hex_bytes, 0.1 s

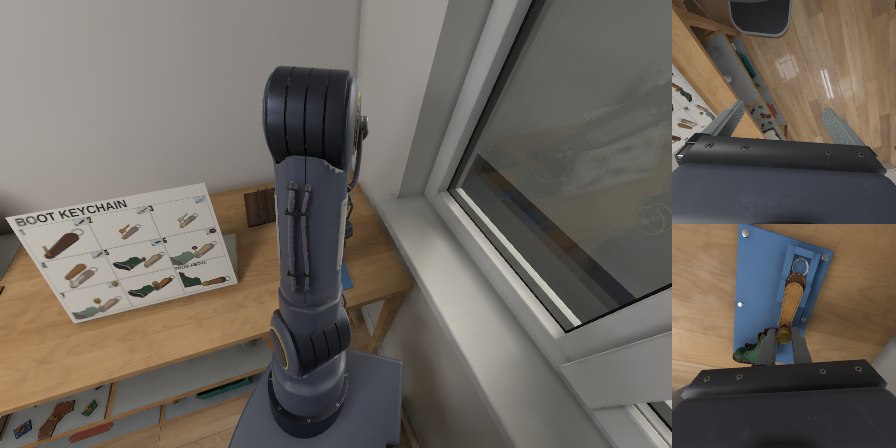R -13 640 409, -1 100 0, 81 1 59, 20. L -457 248 -193, 0 100 0, -22 0 -98, 110. Base. Head -77 51. Camera 700, 0 77 63, 100 0 0

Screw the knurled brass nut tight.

800800800800800800A1A800800800800800800000800800800800800
